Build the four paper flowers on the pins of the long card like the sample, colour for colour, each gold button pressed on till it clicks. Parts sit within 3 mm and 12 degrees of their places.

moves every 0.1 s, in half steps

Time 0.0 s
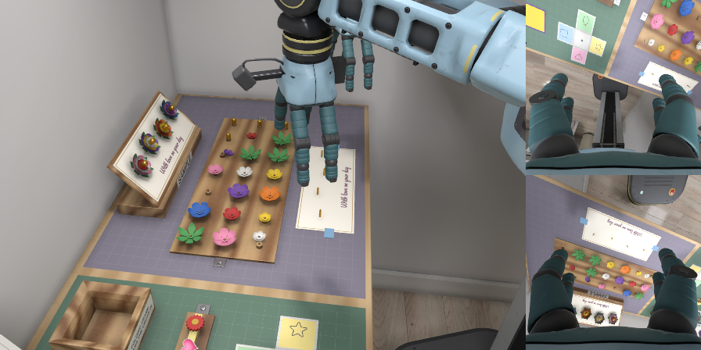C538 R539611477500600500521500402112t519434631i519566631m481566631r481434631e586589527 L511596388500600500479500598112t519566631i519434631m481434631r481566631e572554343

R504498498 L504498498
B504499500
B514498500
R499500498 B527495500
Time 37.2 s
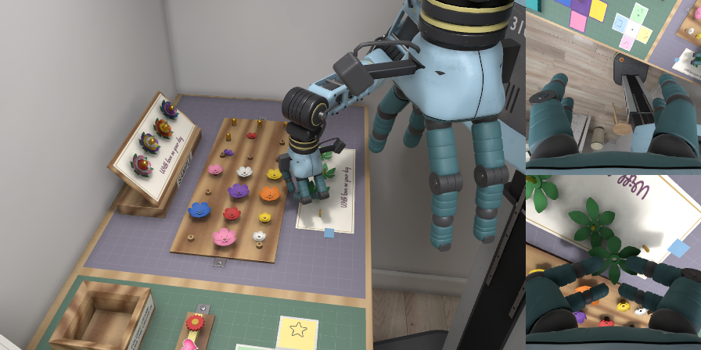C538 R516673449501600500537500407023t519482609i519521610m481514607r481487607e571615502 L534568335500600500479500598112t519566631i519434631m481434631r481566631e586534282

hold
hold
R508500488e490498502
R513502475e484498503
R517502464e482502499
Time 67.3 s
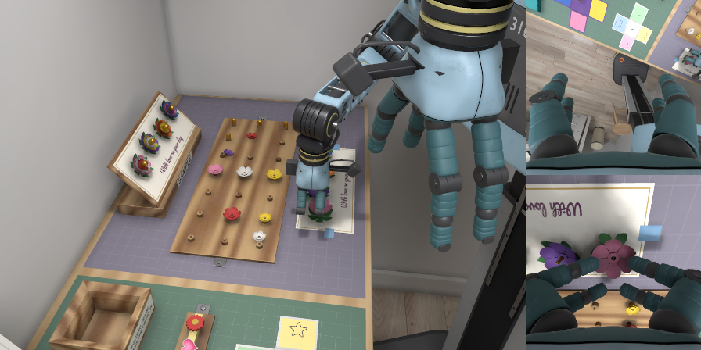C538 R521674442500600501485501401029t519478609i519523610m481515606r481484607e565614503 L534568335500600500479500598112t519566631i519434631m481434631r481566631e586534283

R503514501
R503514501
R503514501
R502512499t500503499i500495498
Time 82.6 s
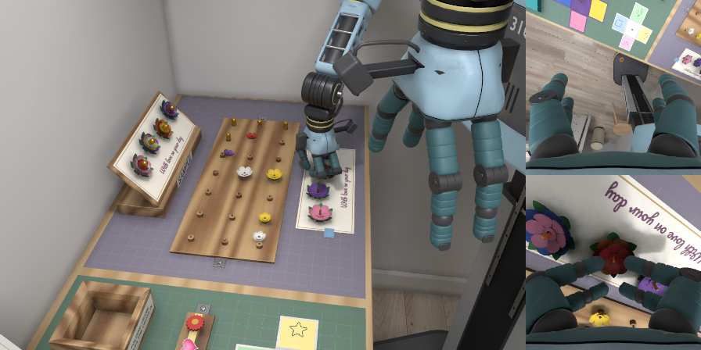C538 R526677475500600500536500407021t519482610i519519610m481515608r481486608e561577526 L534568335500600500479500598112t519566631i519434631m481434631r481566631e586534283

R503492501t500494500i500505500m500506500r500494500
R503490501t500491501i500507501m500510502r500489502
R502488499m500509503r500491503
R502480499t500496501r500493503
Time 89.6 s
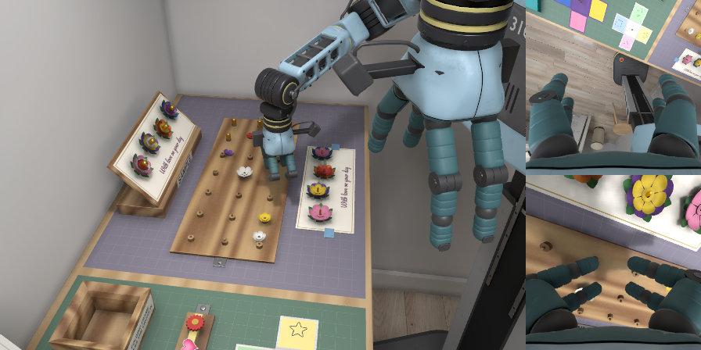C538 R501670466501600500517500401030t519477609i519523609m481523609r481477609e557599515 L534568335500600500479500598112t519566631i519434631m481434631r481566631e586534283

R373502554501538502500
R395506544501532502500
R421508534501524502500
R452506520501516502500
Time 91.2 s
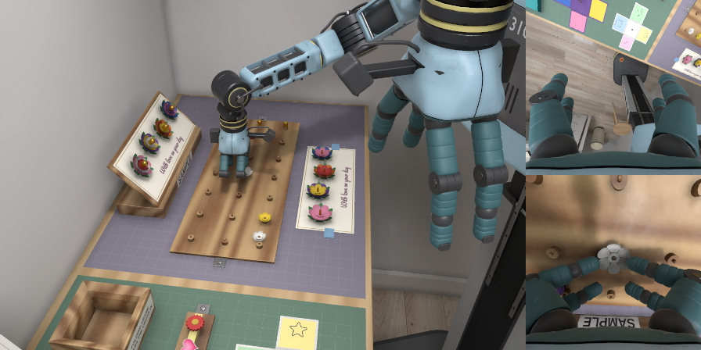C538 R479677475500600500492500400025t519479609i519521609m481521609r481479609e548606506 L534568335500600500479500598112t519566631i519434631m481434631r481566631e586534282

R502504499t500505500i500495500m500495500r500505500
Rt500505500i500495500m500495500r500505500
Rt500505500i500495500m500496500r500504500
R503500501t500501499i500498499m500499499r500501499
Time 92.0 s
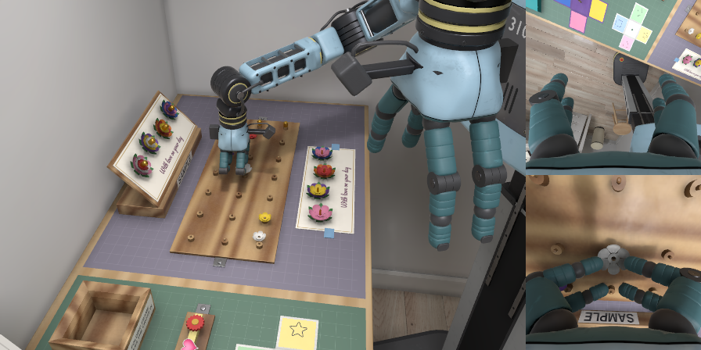C538 R479674475500600500492500400021t519482609i519519609m481514607r481486607e548605507 L533568335500600500479500598112t519566631i519434631m481434631r481566631e586534283

R536470472500488500500
R561480450500480500500
R581486431500474500500
R598492417500470500500
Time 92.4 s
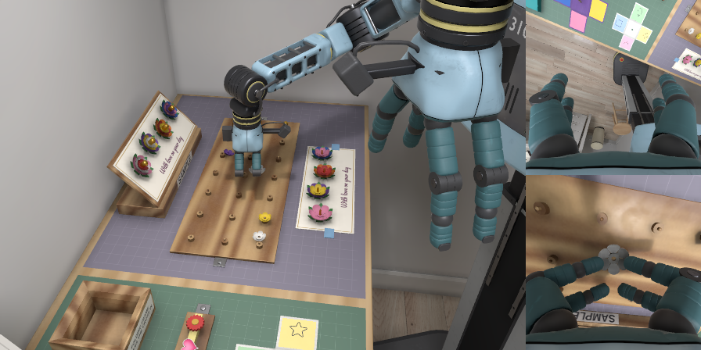C538 R489670467499600501503501400020t519482609i519519609m481513607r481487607e551603509 L534568335500600500479500598112t519566631i519434631m481434631r481566631e586534282

R604496412500470500500
R607498409499468498500
R607500409499468498500
R607502409497468499500
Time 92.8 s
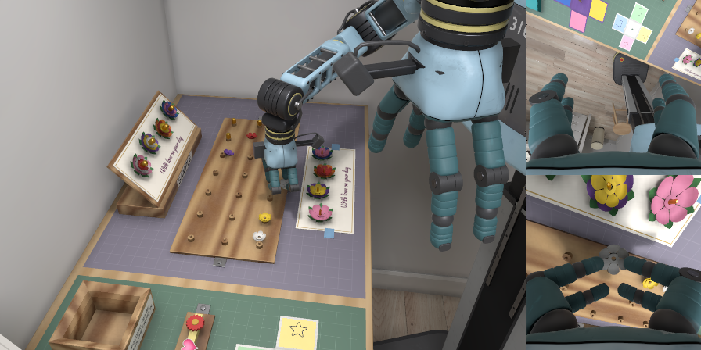C538 R506670452499600501521501402020t519482609i519519609m481513607r481487607e555604510 L534568335500600500479500598112t519566631i519434631m481434631r481566631e586534283

R604506412497468499500
R588510426497474499500
R567512443499478498500
R541510468
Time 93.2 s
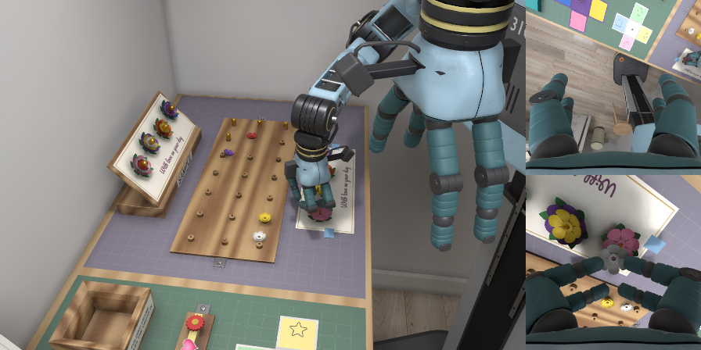C538 R519671441499600500534500406020t519482609i519519609m481513607r481487607e558609507 L534568335500600500479500598112t519566631i519434631m481434631r481566631e586534283

R520506485
R508502494
hold
hold
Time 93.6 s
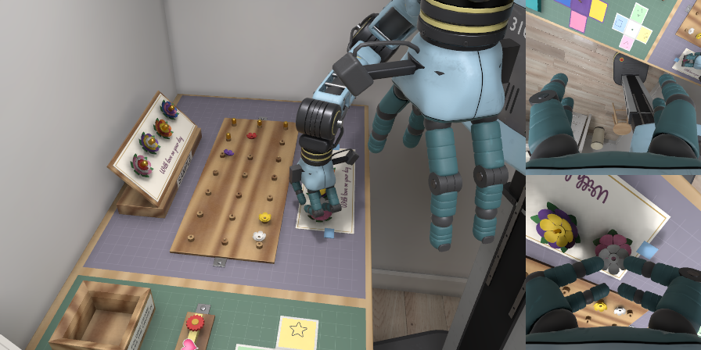C538 R521672439499600500537500407020t519483609i519519609m481513607r481487607e558610506 L534568335500600500479500598112t519566631i519434631m481434631r481566631e586534283

hold
R501506502
R501512502
R501514502
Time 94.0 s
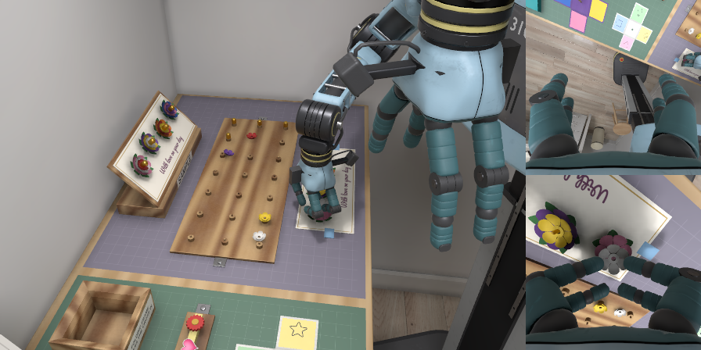C538 R521673439500600500537500407020t519482609i519519609m481513607r481487607e558610506 L534568335500600500479500598112t519566631i519434631m481434631r481566631e586534282

R501512502
R501510502
R503512501
R502516499
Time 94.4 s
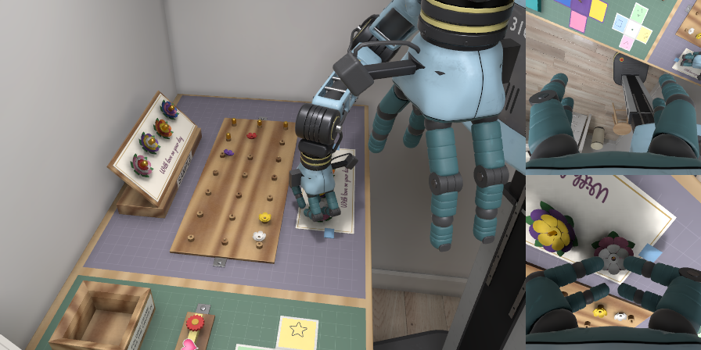C538 R521675439500600500537500407020t519482609i519519609m481513607r481487607e559611505 L534568335500600500479500598112t519566631i519434631m481434631r481566631e586534282

R502516499t500502499i500496497
Rt500501500i500499499
Rt500499500i500501500m500501500r500499500
R501498502t500497500i500504500m500503500r500497500
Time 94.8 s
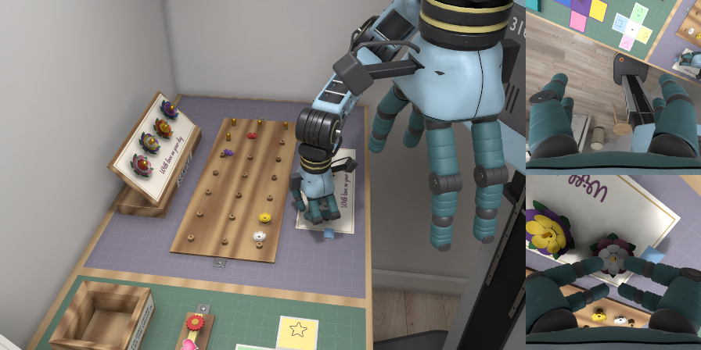C538 R521677439500600500537500407020t519482609i519519609m481513607r481487607e559611505 L534568335500600500479500598112t519566631i519434631m481434631r481566631e586534282

R501494502t500494499i500506500m500506500r500494500
R501490502t500492502i500507502m500511503r500488503
R503486501m500510504
R502480499m500508503r500492503
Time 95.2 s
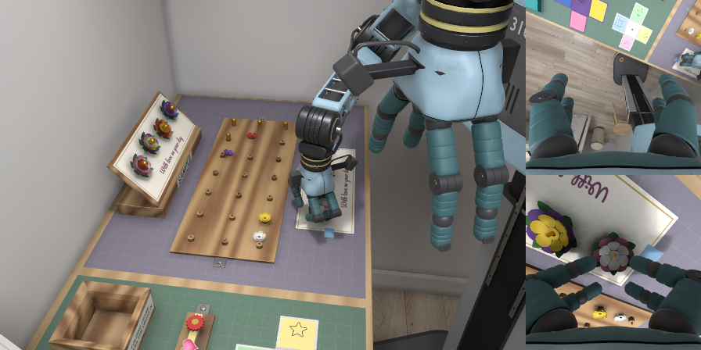C538 R521676439500600500537500407035t519474611i519526611m481523610r481477609e559611505 L534568335500600500479500598112t519566631i519434631m481434631r481566631e586534282

R499470503t500503498i500497498m500497500r500503500
R489458515497504503500t500502498i500497498m500495499
R475448532494508507500t500503498m500497499r500504499
R454452561490514513500t500503500i500497500r500501500
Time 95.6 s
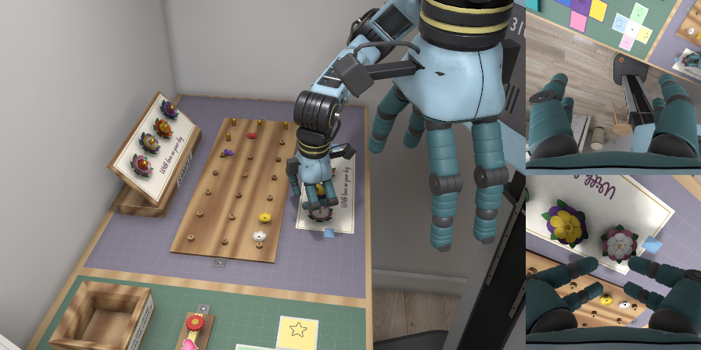C538 R518669442497600498534499406030t519477609i519523609m481520609r481480609e558608508 L534568334500600500479500598112t519566631i519434631m481434631r481566631e586534282

R435462582488518518500t500502499i500497499m500497499r500502499
R422478598487520521500t500504500i500496500m500498500r500501500
R416488605488520523500t500501499i500498499m500497499r500503499
R414496606489522524500t500502500i500498500m500500501r500501500
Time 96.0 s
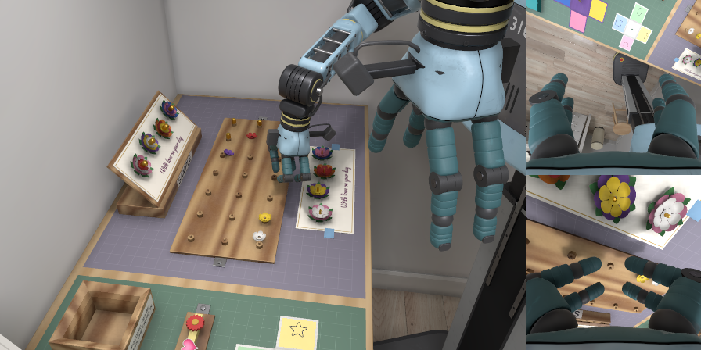C538 R506665458486599492524496403024t519480608i519520609m481518609r481481609e560594519 L534568335500600500479500598112t519566631i519434631m481434631r481566631e586534282

R416498605490522524500i500498499m500498499r500503499
R416498603490522524500i500499501m500501501r500499501
R416498603491522525500m500501500
R416498605491522525500
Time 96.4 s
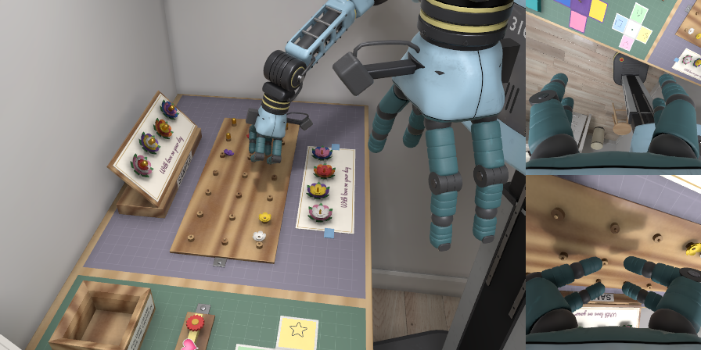C538 R491665474472595489512492401022t519481609i519519609m481519609r481481609e560581524 L534568335500600500479500598112t519566631i519434631m481434631r481566631e586534282

R416500605492522527500
R416506605494522526500
R419514602494522526500
R433526587496520521500
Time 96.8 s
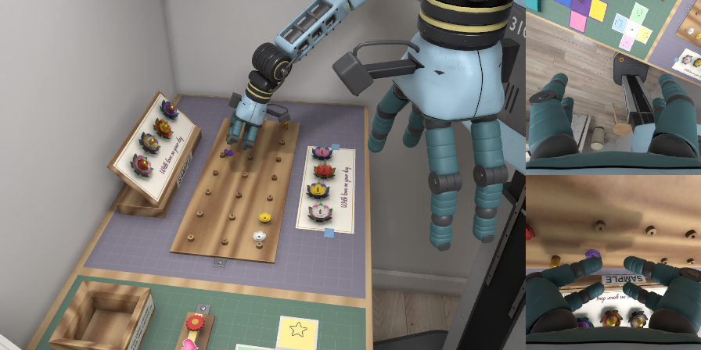C538 R477666491457590489502488401022t519481609i519519609m481519609r481481609e560577525 L534568335500600500479500598112t519566631i519434631m481434631r481566631e586534282

R449534565497516519500
R473530538
hold
R499508503
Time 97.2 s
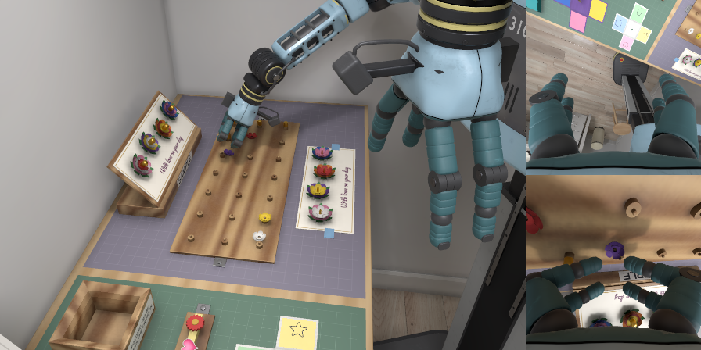C538 R471671498451587490497487401022t519481609i519519609m481519609r481481609e561584523 L534568335500600500479500598112t519566631i519434631m481434631r481566631e586534282

hold
hold
hold
hold
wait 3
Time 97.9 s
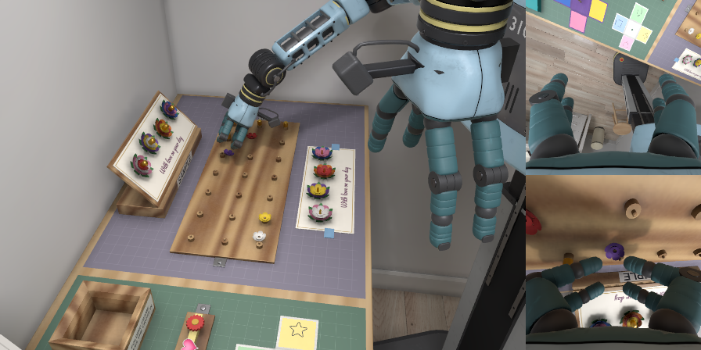C538 R471671498451587491497488401022t519481609i519519609m481519609r481481609e562585523 L534568335500600500479500598112t519566631i519434631m481434631r481566631e586534282

R494508496493498505500
R487520495490496507500
R485526495490496507500
R487524495
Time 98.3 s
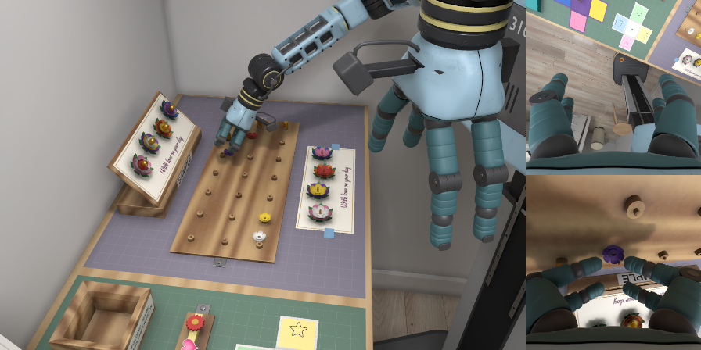C538 R469673497449585486499483401022t519481609i519519609m481519609r481481609e561588522 L534568335500600500479500598112t519566631i519434631m481434631r481566631e586534282

R492518497
R496510495t500504501i500495500m500495500r500505500
R499506498
R499504498t500505500i500495500m500495500r500505500
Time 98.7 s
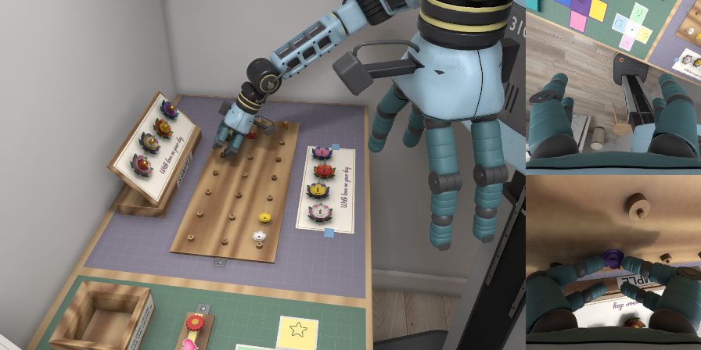C538 R468676497449585485499482402016t519484609i519516609m481516609r481484609e561591520 L534568335500600500479500598112t519566631i519434631m481434631r481566631e586534282

Rt500499500i500495500m500495500r500505500
Rt500501499i500499499m500499499r500501499
R499498498t500503498i500496497m500498498r500502497
R500490500i500496497m500498498r500502498
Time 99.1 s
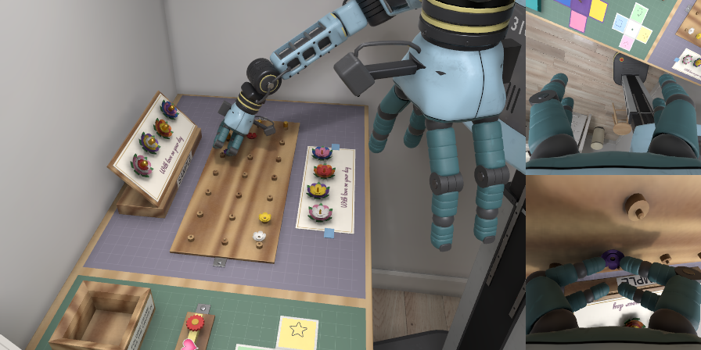C538 R468676497449585485499483402014t519484608i519515609m481513608r481487608e561592520 L534568335500600500479500598112t519566631i519434631m481434631r481566631e585534283

R500474500r500502498
R504458500
R520450502501502497500t500503499e498438525
R537450500503502492500e495416528
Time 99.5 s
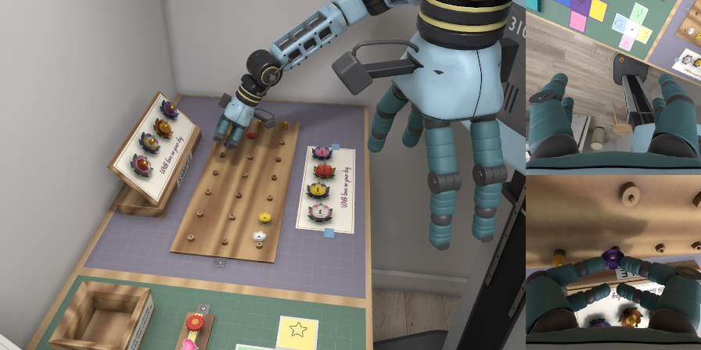C538 R469670497449585486498483402014t519484609i519515609m481511607r481489607e561586523 L534568335500600500479500598112t519566631i519434631m481434631r481566631e586534283

R558460499505502487500e488398527
R571472494506502482500e504424520
R582480489505502481500e540472513
R596486490506504478500e584528504
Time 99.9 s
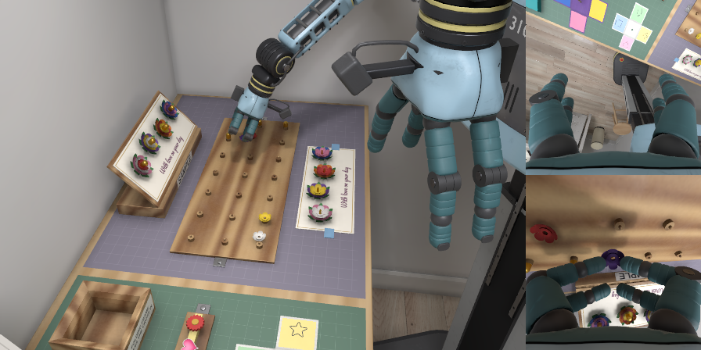C538 R480666496457590489496486401014t519485609i519515609m481511607r481489607e562574526 L533568335500600500479500598112t519566631i519434631m481434631r481566631e586534282

R610490497507506475500e610558493
R618492502508506473500e620570480
R622496501510506472500e615570469
R623498498509506470500e608568458
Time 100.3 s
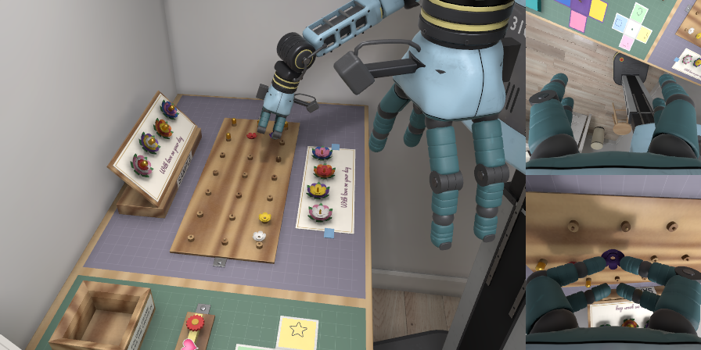C538 R497664496469595494491491401014t519485609i519515609m481511607r481489607e581584524 L534568335500600500479500598112t519566631i519434631m481434631r481566631e586534282

R622502496509506470500e602564448
R621510494507506471500e595558442
R617522494507506471500e584550441
R600538495504506474500e563540449
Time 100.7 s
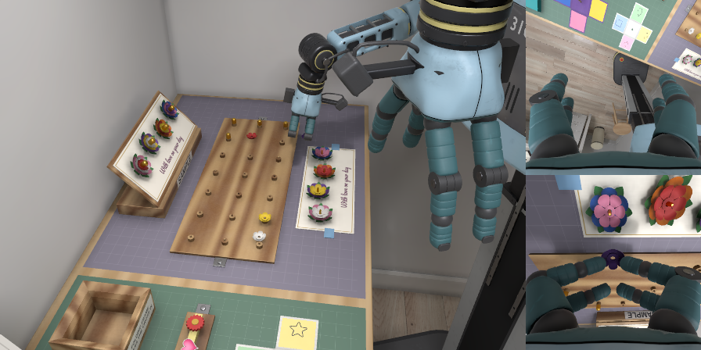C538 R519667496486599500487498401014t519485609i519515609m481511607r481489607e597593516 L534568335500600500479500598112t519566631i519434631m481434631r481566631e585534283

R576544494504504479500e539528464
R544536497e518516481
R521520498
hold
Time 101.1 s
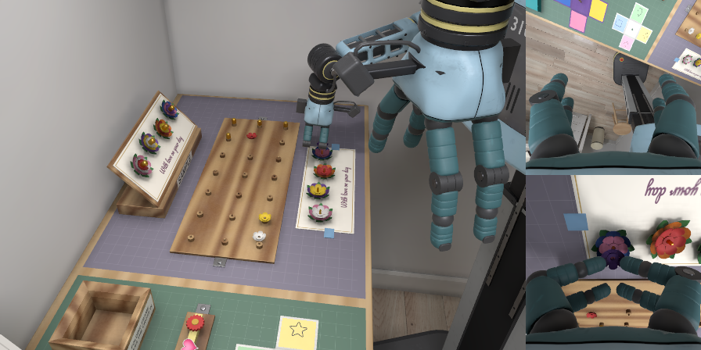C538 R526672495493600501485500401014t519485609i519515609m481511607r481489607e602597511 L534568335500600500479500598112t519566631i519434631m481434631r481566631e585534283

hold
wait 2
R502506499499502498500
R500512500498504496500
R500516500
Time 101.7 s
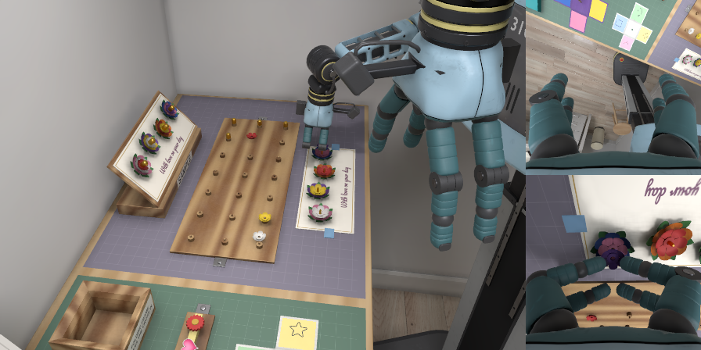C538 R526673495494600501484500401014t519485609i519515609m481511607r481489607e601597511 L534568335500600500479500598112t519566631i519434631m481434631r481566631e585534283

R502514499499504498500
R502510499
R502510499
R502510499
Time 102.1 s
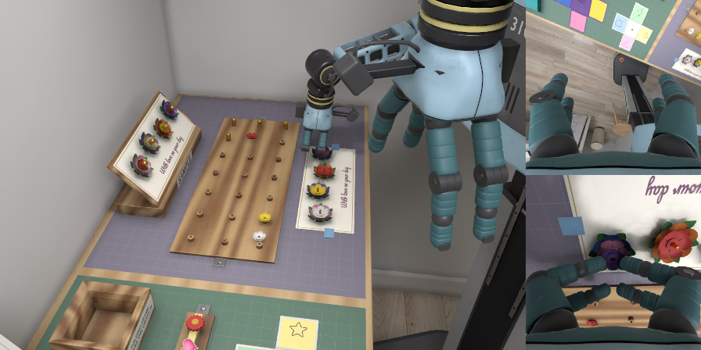C538 R526675495495600501483500402014t519485609i519515609m481511607r481489607e601598511 L534568335500600500479500598112t519566631i519434631m481434631r481566631e585534283

R502510499i500496498r500501500
Rt500501500i500499500
R502500499t500499500i500501500m500501500r500499500
R502496499t500496500i500503500m500503500r500496500
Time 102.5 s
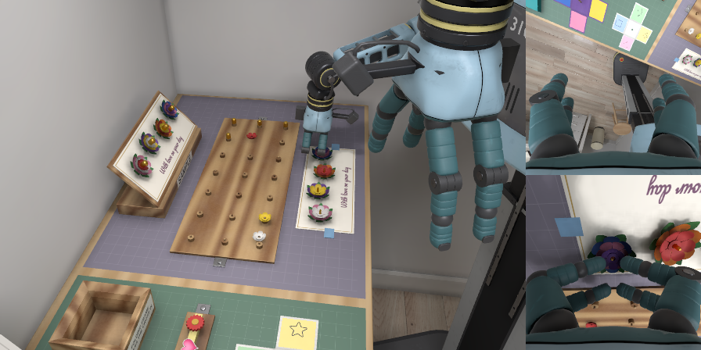C538 R526676495495600501483500402015t519484609i519515609m481511607r481489607e601599511 L534568335500600500479500598112t519566631i519434631m481434631r481566631e585534283

R502492499t500494500i500506500m500506500r500494500
R500490500t500493500i500508500m500511501r500489501
R500488500r500491502
R502480499m500507502r500493502
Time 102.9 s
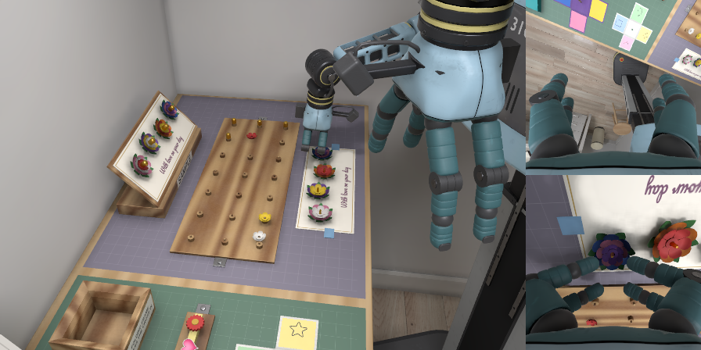C538 R526675495495600501483500402029t519477609i519522609m481520608r481480607e601598511 L534568335500600500479500598112t519566631i519434631m481434631r481566631e585534283

R501474497t500502500i500499500m500501501r500499502
R493472483500502500500t500503499i500496498m500496499r500503499
R479476466500506500500t500504500i500496500m500497501r500503501
R461482434499512498500t500501499i500497499m500498499r500502499
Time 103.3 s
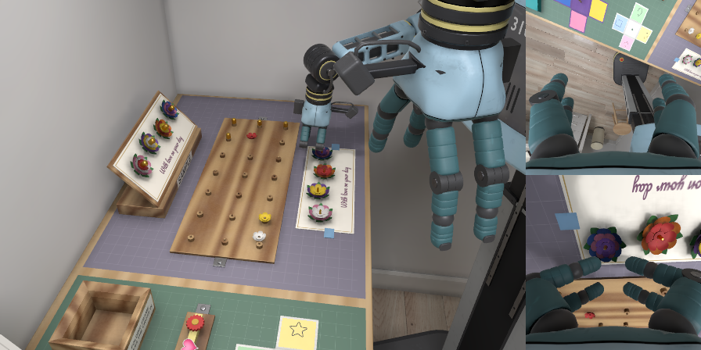C538 R524671492495600501481500402024t519480609i519520609m481520609r481480609e600599511 L534568335500600500479500598112t519566631i519434631m481434631r481566631e585534283

R445488410498518496500t500500501i500500501m500500501r500500501
R435492393498522496500t500502499i500498499m500497499r500503499
R430496386498522496500t500500501i500500501m500500501r500500501
R431496384499522498500t500502499i500497499m500498499r500503499
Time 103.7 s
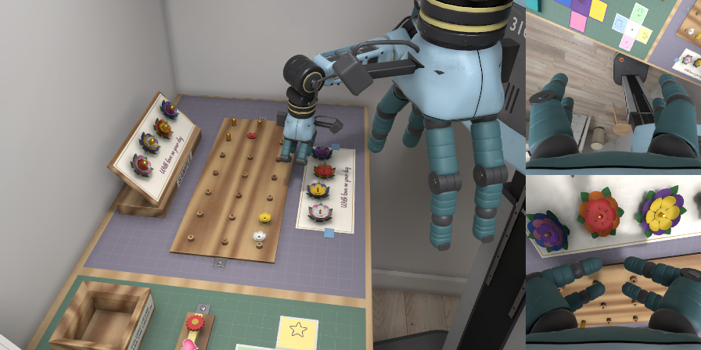C538 R514670475497600501469500405022t519481609i519519609m481518609r481482609e586608508 L534568335500600500479500598112t519566631i519434631m481434631r481566631e585534283

R430498382499522498500t500500501i500500501m500501501r500499501
R430498382497522499500
R430498382497522499500
R430498382497522499500i500501500r500499500
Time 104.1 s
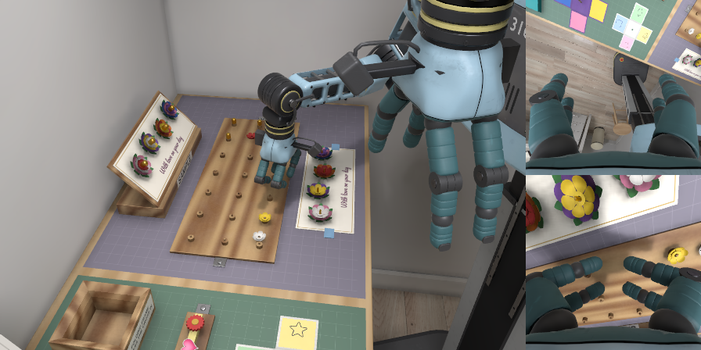C538 R504670458499600501459501409021t519481609i519519609m481519609r481481609e570619497 L534568335500600500479500598112t519566631i519434631m481434631r481566631e586534283

R434500385497522499500
R443502402497518499500
R458504427497514499500e444510444
R475504456e464500472
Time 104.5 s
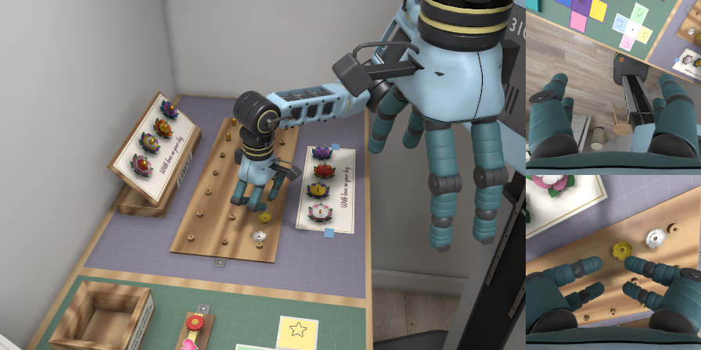C538 R493670440500600501448501414022t519481610i519519609m481519609r481481609e557624483 L534568334500600500479500598112t519566631i519434631m481434631r481566631e586534283

hold
hold
hold
hold
hold
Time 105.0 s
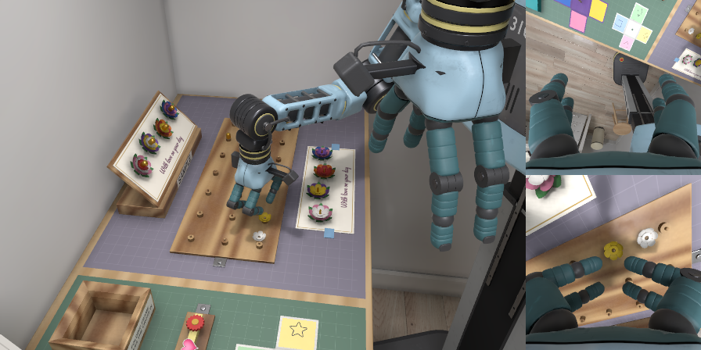C538 R492671439500600500448500415022t519481610i519519609m481519609r481481609e555624482 L534568335500600500479500598112t519566631i519434631m481434631r481566631e586534282

hold
hold
R502500504
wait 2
R503500501
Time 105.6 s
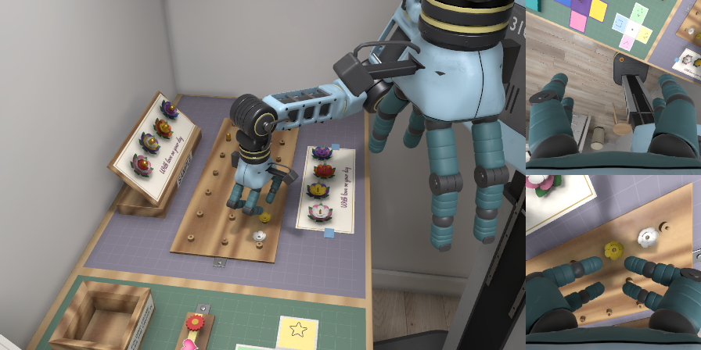C538 R492671439500600500448500415022t519481610i519519609m481519609r481481609e555624482 L534568335500600500479500598112t519566631i519434631m481434631r481566631e586534282

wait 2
R502516499500502500500
R502530499
R502536499
R503530501
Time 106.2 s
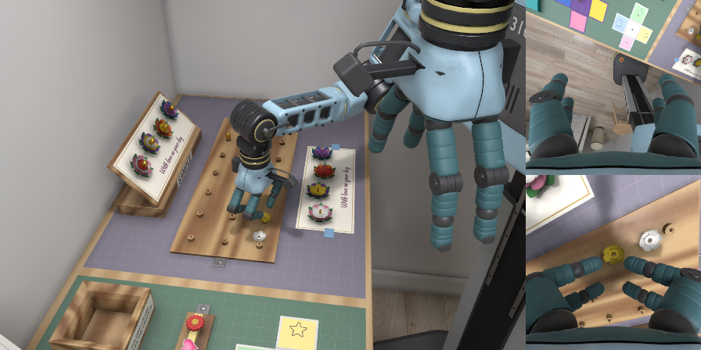C538 R492675439500600500447500415022t519481610i519519609m481519609r481481609e556624481 L534568335500600500479500598112t519566631i519434631m481434631r481566631e586534282

R503520501
R503512501t500505500i500495500m500495500r500505500
R503508501
Rt500506500i500495500m500495500r500505500
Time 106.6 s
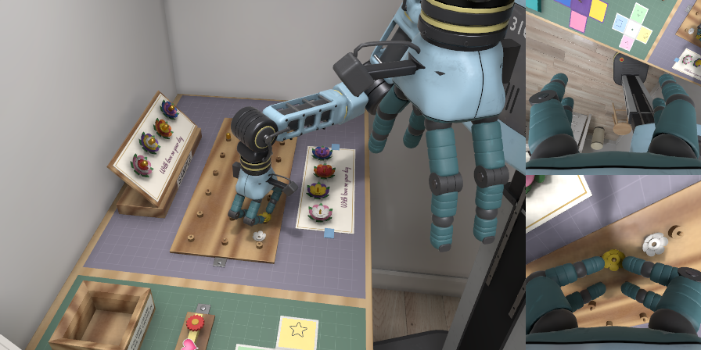C538 R492677439500600500447500415016t519484610i519517609m481516609r481484609e556624481 L534568335500600500479500598112t519566631i519434631m481434631r481566631e586534282

Rt500505500i500495500m500495500r500505500
Rt500500499i500499500m500499500r500501500
R501500502t500502498i500496497m500498498r500502498
R501492502i500495496m500498497r500502497
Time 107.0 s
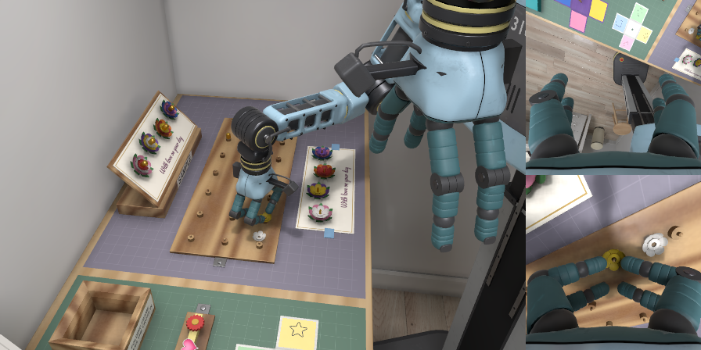C538 R492677439500600500447500415014t519486609i519516609m481513609r481487609e556624481 L534568334500600500479500598112t519566631i519434631m481434631r481566631e586534282

R501478502t500504498i500495497m500497497r500503498
R503466503
R514464513500496500500t500503498i500496498m500499500r500501500
R528472530500490500500t500502499i500497498m500501501r500499501
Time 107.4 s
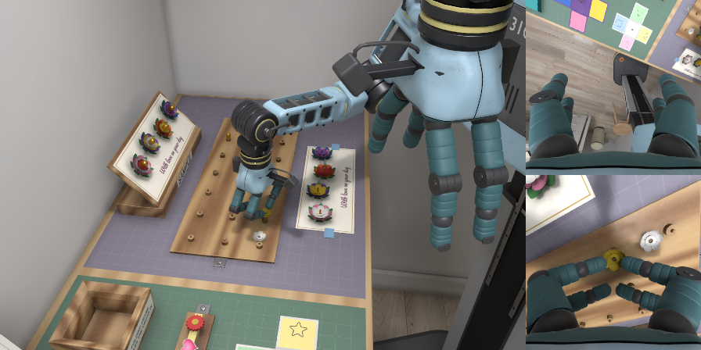C538 R493673439500600500447500415014t519486609i519516609m481510606r481490607e556624482 L534568334500600500479500598112t519566631i519434631m481434631r481566631e586534282

R549480555500484500500
R567488576500478500500
R579492590500474500500i500496498
R586496596500472500500
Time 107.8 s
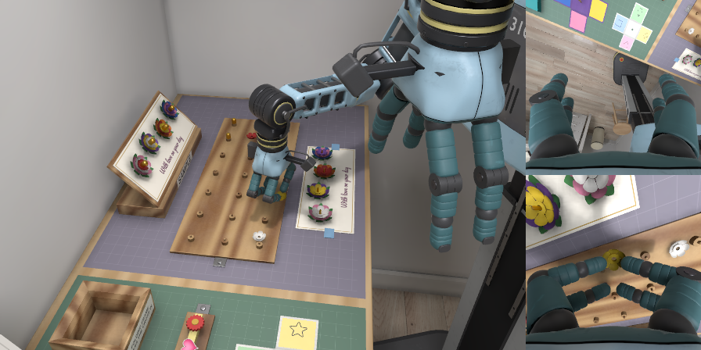C538 R502671450500600500457500410014t519486609i519516609m481511607r481489607e565620493 L534568335500600500479500598112t519566631i519434631m481434631r481566631e586534282

R586498596500470500500t500503499i500495498m500499500
R586500596502470499500t500503498i500495497r500501499
R586502596502470499500m500498499e588424574
R585506592501472497500
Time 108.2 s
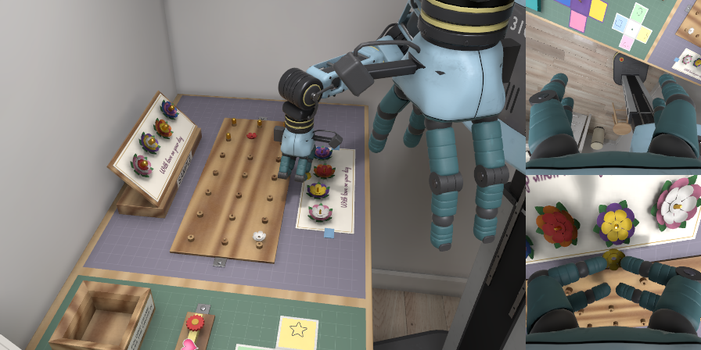C538 R516671466499600499472499404014t519486609i519516609m481510607r481489607e580609508 L534568335500600500479500598112t519566631i519434631m481434631r481566631e586534282

R572510578501476497500
R555512559502482499500
R533510536502488499500
R517506519t500503499i500496498m500501501r500499501
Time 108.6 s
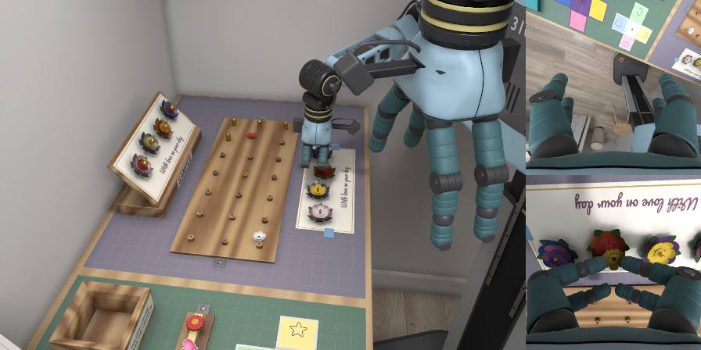C538 R526672476500600499484499401014t519486609i519516609m481509607r481489607e590600514 L534568335500600500479500598112t519566631i519434631m481434631r481566631e585534283

Rt500502499m500502501
hold
hold
hold
R503506501
